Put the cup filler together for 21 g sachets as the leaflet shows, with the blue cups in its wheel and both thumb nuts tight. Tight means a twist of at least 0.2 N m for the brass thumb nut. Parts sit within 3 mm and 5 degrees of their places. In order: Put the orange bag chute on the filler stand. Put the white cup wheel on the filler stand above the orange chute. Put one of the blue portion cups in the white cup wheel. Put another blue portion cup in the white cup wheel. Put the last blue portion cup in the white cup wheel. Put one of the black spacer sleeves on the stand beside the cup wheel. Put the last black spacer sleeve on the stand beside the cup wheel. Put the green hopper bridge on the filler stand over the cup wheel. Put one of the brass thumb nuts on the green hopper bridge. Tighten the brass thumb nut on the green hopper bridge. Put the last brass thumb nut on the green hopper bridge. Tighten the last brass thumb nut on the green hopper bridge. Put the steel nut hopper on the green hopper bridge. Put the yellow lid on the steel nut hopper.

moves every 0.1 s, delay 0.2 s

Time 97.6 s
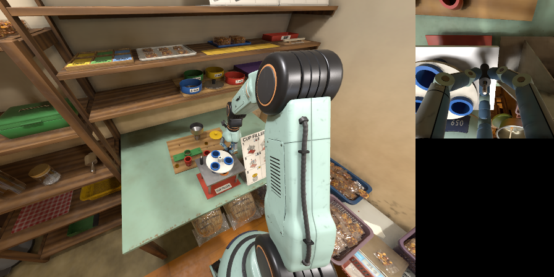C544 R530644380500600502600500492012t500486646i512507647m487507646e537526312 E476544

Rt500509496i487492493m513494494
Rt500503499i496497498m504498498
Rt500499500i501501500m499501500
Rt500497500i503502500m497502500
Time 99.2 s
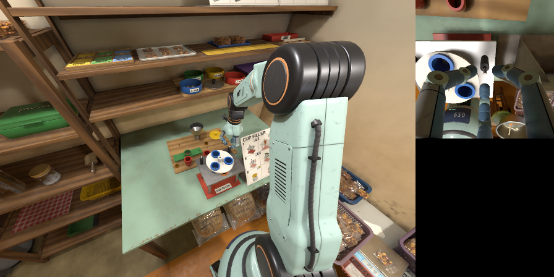C544 R530633379500600503600500492028t500478646i519511647m481511646e538522306 E476544

R489494506501495500500t500494500i505503500m495503500
R478488512502490500500t500482500i516509500m485509500
R469487518503486501500t500480500i518510500m483510500
R464490522503483501500t500485500
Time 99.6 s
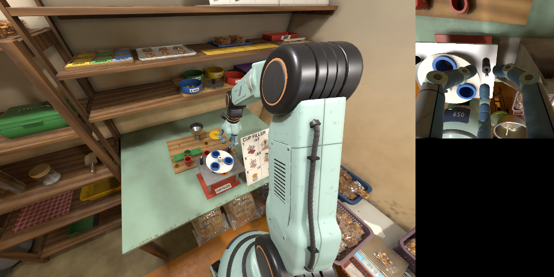C544 R525630382500600504600500500039t500472646i523513647m476513646e536523306 E476544

R462496523502482500500
R460502522501481500500
R459510521500481500500
R459516520500482500500
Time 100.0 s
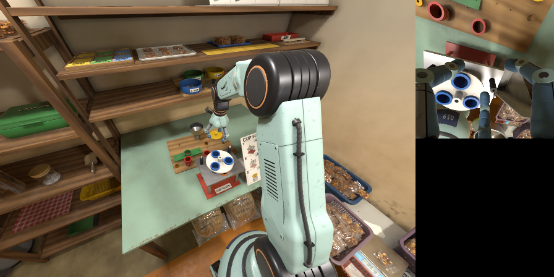C544 R508628392498600506596500527069t500457646i537521647m463521646e529528312 E476544

R460524519500483500500
R461530517500483499500
R463534515499484499500
R466537512499485500500
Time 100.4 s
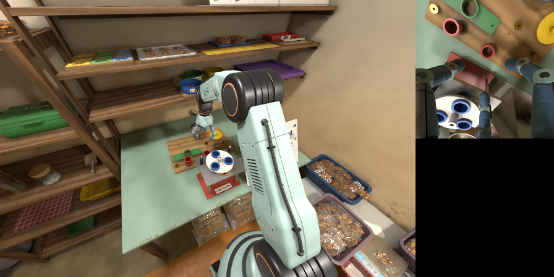C544 R491638400499600504586499552070t500457646i537521647m463521646e520540323 E476544

R468541510499486500500
R470542508500487500500
R471545506499487500500
R473543503499489499500
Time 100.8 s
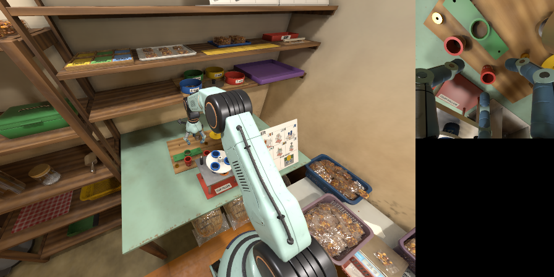C544 R476656404499600502572499569070t500457646i538521647m463521646e510557332 E476544

R478537501500491500500
R484528500500493500500
R492514500500496500500
R498505500
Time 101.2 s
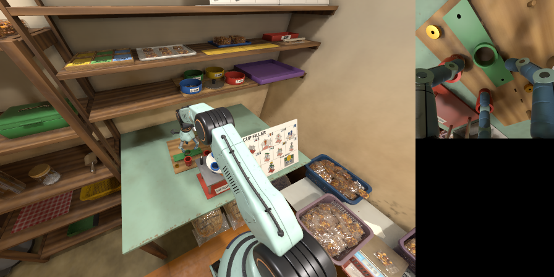C544 R466671405500600500562500579070t500457646i538521647m463521646e504571336 E476544

hold
hold
R498509502500499501500
R497519503500498501500
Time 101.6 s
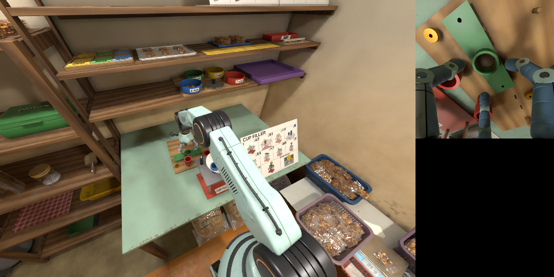C544 R466673405500600500561500579070t500457646i538521647m463521646e503573336 E476544

R498522502
R499519501
R500515500
R500510500
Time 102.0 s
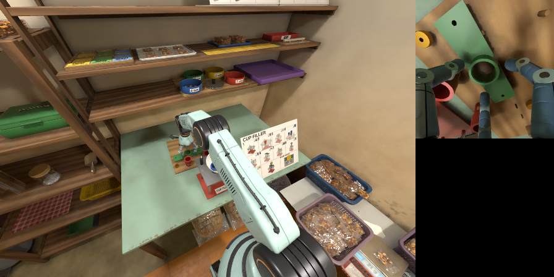C544 R465681406500600500559500581070t500457646i538521647m463521646e502579338 E476544

hold
R500501500
hold
hold
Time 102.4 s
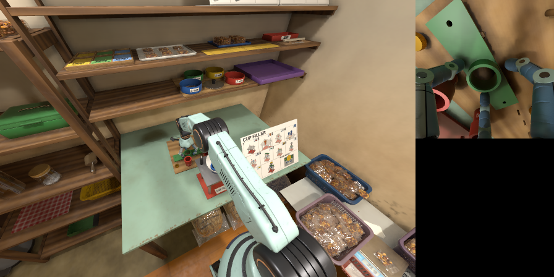C544 R465684406499600500559500581070t500457646i538521647m463521646e502581338 E476544

Rt500505500i495498500m504498500
hold
Rt500505500i495498500m504498500
Rt500505500i495497500m504497500
Rt500505500i495497500m504497500
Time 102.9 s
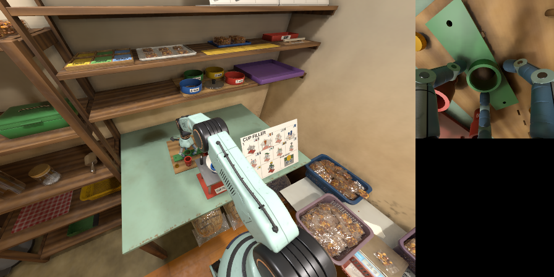C544 R465684406499600500559500581062t500462647i533520647m466520647e502581338 E476544

Rt500505500i495497500m504497500
Rt500505500i495497500m504498500
Rt500499500i495497500m504498500
Ri499499500m504498500
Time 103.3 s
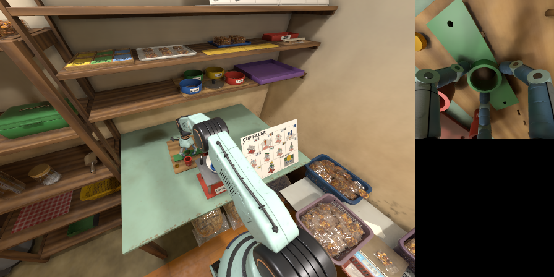C544 R465684406499600500559500581050t500467647i528517647m471516647e502581338 E476544

Rt500503499i496497498m503499499
Rt500510498i490494496m509495497
Rt500515496i483491493m515492494
Rt500515495i482490492m517491493
hold
Ri483489493m517490493
R500499500t500513496
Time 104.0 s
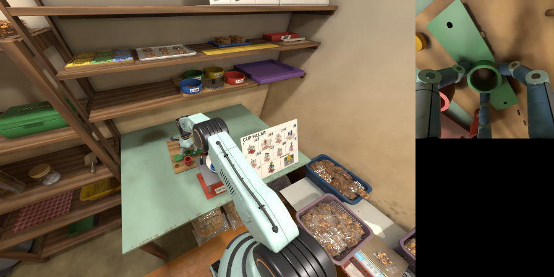C544 R465684406499600500559500580047t500469646i526516646m473516646e502581338 E476544

R500495500
R500489499
R504479497
R509470493499500499500
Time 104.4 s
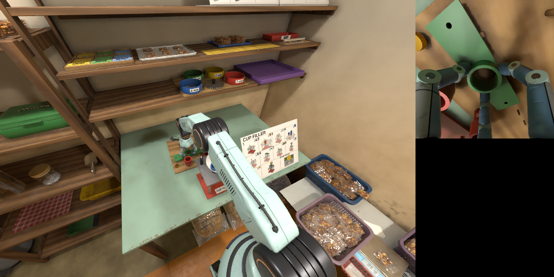C544 R465682406499600500559500580047t500469646i527515646m473516646e502579338 E476544

R514461489498499499500
R517455485497499499500
R521455482497500499500i482491493
R524457480497499499500
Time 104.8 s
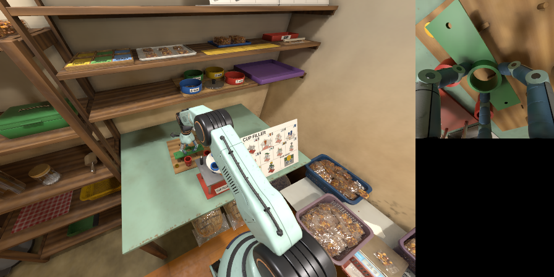C544 R469668402500600499559501581046t500469646i527515646m473516646e506563334 E476544

R526458478497499499500
R527461477
R530463475498499498500
R531465474
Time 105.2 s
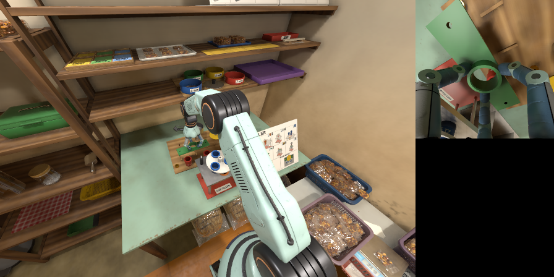C544 R480649393501600496558503581046t500469646i526516646m473516646e514545325 E476544

R533466472
R534469471500500500500
R536472471501500501500
R536477472502500501500
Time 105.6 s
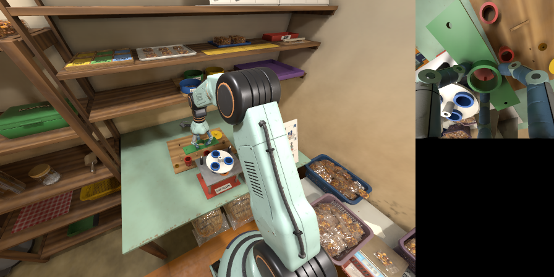C544 R494635381502600495557503582046t500469646i526516646m473516646e523529312 E476544

R533487477502501500500
R526497484502501499500
R515505492
R505508497
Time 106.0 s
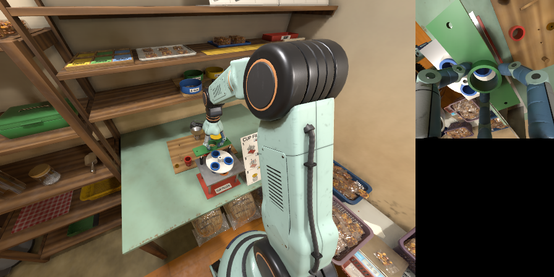C544 R508627371500600499558501582046t500469646i526516646m473516646e531519300 E476544

R500507500
R500505500
R500503500
hold
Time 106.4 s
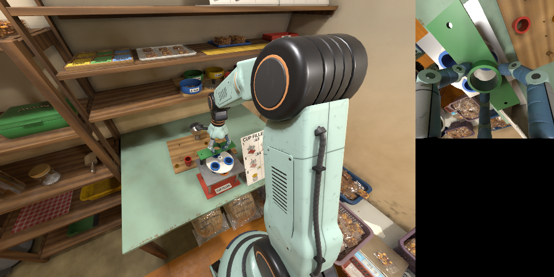C544 R511630369501600499558500582046t500469646i526516646m473516646e531520300 E476544

Ri483490494m517491494
hold
hold
R499499502499501501500
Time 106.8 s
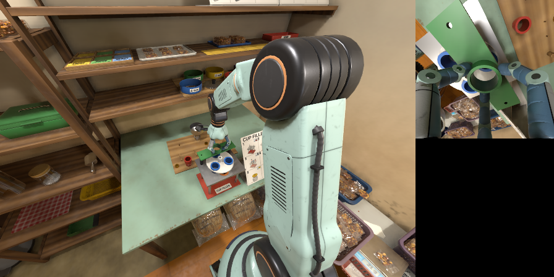C544 R511630369501600499558500582046t500469646i526516647m473516646e531520300 E476544

R499499504498502502500
R499499504
hold
hold
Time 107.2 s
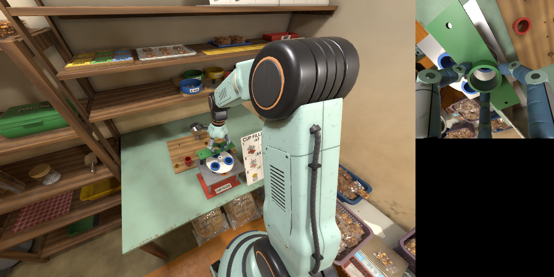C544 R510630371500600497559502581046t500469646i526516647m473516646e531521302 E476544

hold
R501502500500501500500
R501503500500502499500
R500503500
R499503500
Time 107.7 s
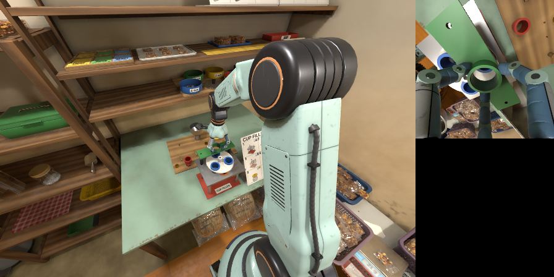C544 R511631371500600497560502580046t500469646i526516647m473516646e531521302 E476544

R500505500
R500506499
hold
R500502500
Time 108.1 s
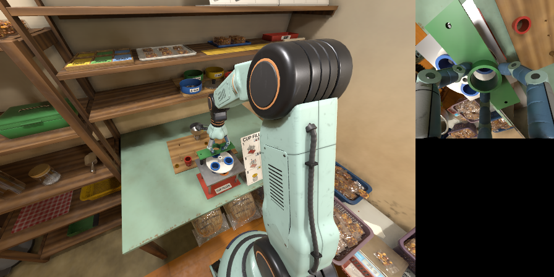C544 R510632371500600497561502580046t500469646i526516647m473516647e531521303 E476544

hold
hold
R500495500i483490493m518490492
R500491500
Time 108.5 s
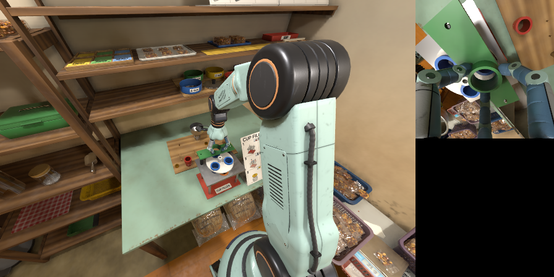C544 R510633371500600497561503580046t500470646i526517647m473517647e531522303 E476544

R500493500
R500497500
hold
hold
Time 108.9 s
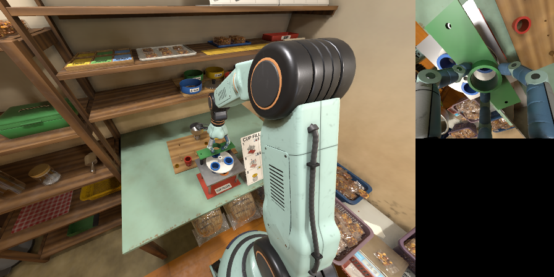C544 R511631371500600497561502580046t500469646i526516647m473516646e531521302 E476544

R500501500500500499500
R500502501
R500503501
R500503500
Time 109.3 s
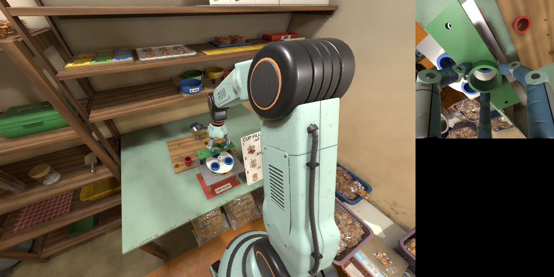C544 R511631371501600497561501580046t500469646i526516647m473516646e531521303 E476544

R500504499
R500506500m516492494
R500506500
hold
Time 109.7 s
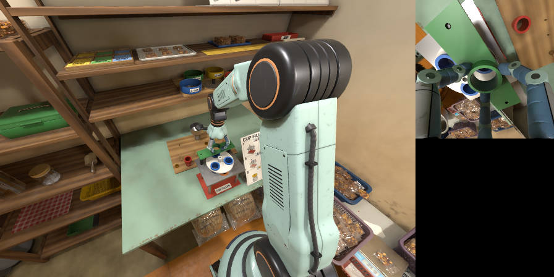C544 R510632371501600498561501580046t500469646i526516646m473516646e530521303 E476544

hold
R500500499i483492493
R500496499
R500496500
Ri482491493m517490493
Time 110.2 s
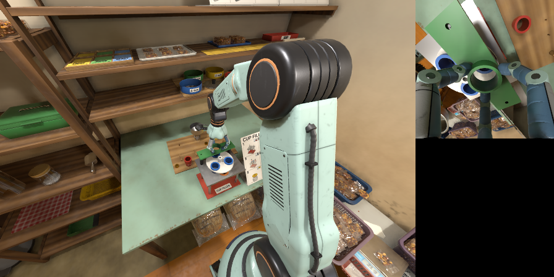C544 R511631371501600497561501580046t500469646i526516646m473517646e531521302 E476544

hold
R500499500
hold
R500501500500501500500
R500503500
R500503499
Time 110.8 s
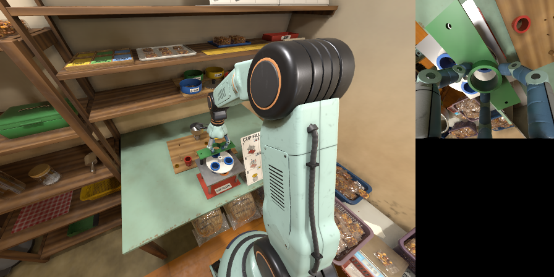C544 R510630371501600497561501579046t500469646i526516646m473516646e531521302 E476544

R500503499
R500504500
R500506500
hold
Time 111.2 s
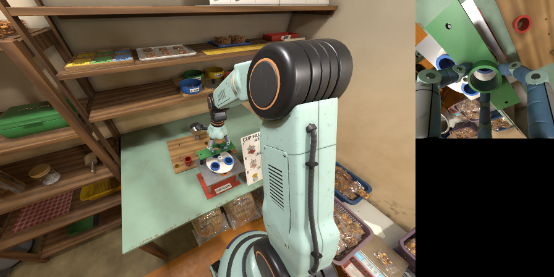C544 R510632371501600497561501579046t500469646i526516646m473516646e531521303 E476544

hold
hold
R500496500
R500492500
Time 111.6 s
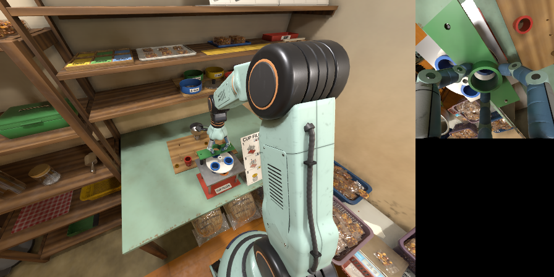C544 R510633371500600497561502579046t500470646i526517646m473517647e531522303 E476544

R500493500
hold
hold
hold
